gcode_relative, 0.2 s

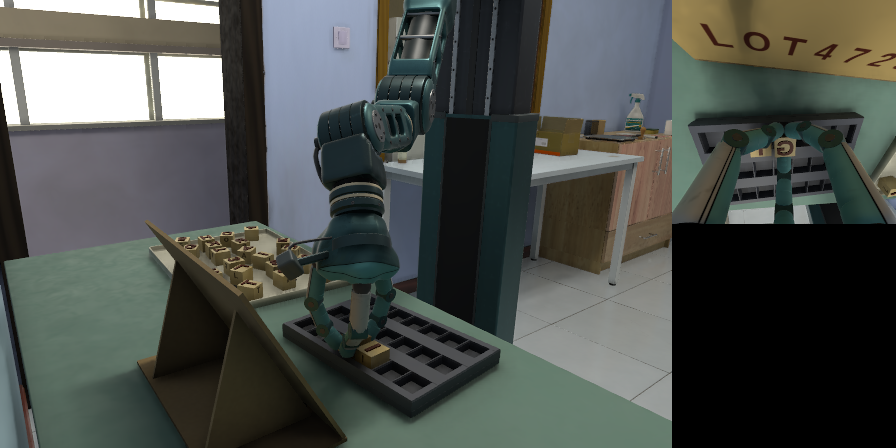R 570 232 41, 0 -11 -99, -56 -82 10, 21, tips 0 -10 153, 9 5 152, -32 19 153. Base. Camera 960 600 332, -69 -68 -27, -70 71 1

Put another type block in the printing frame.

G91 G1 X0.0 Y0.0 Z0.0 A0.0 B0.0 C0.0 S22.1
M100 (thumb) 0.0 -13.1 1.2
M100 (index) 9.9 6.4 2.2
M100 (middle) -19.5 10.7 3.7
